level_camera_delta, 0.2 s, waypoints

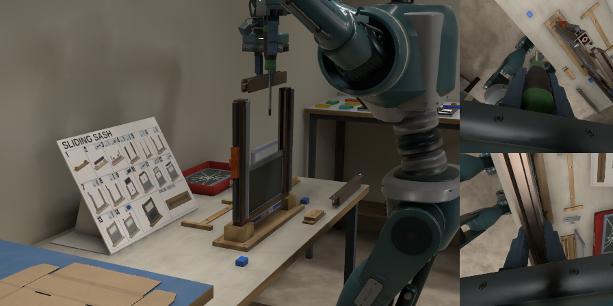R 92 162 1632, 1 100 1, -90 0 45, 21. L 90 72 1417, 0 100 0, -15 0 99, 29. Base. Camera 558, 0 21 98, 100 0 0

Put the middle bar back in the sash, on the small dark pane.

R500503501500500500479 L500500500500500500471
